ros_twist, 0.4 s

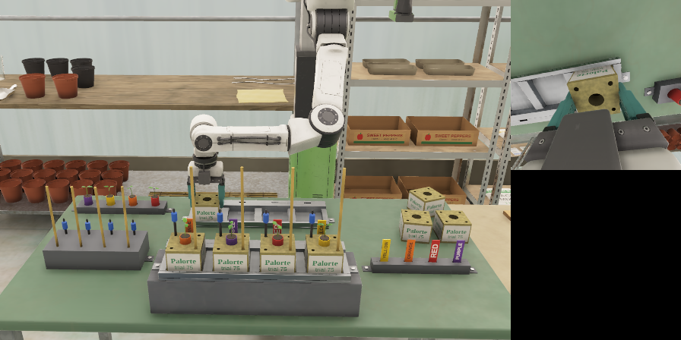R 636 -357 59, 0 0 -100, 2 -100 0, 75. Base. Camera 1905 -155 738, -91 -4 -41, -5 100 0

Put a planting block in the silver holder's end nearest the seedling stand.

twist: {linear: {x: -0.002, y: 0.000, z: -0.002}, angular: {x: 0.00, y: 0.00, z: 0.00}}
gripper: {position: 0.090}
cmd_vel: {linear: {x: 0.000, y: 0.000}, angular: {z: 0.000}}
